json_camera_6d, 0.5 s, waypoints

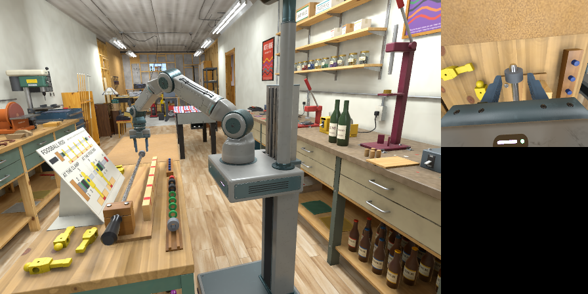R -459 16 1447, 2 97 24, 98 -7 19, 48. Base. Camera 457, -3 -97 -25
{"arm": {"position": [-0.459, 0.016, 1.447], "rotation": [-0.204, -0.233, 0.951, 0.979, -0.069, 0.192], "gripper": 0.048}, "base": [0.000, 0.000, 0.000]}

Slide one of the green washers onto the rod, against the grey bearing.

{"arm": {"position": [-0.416, 0.008, 1.354], "rotation": [-0.196, -0.235, 0.952, 0.980, -0.074, 0.183], "gripper": 0.046}, "base": [0.000, 0.000, 0.000]}
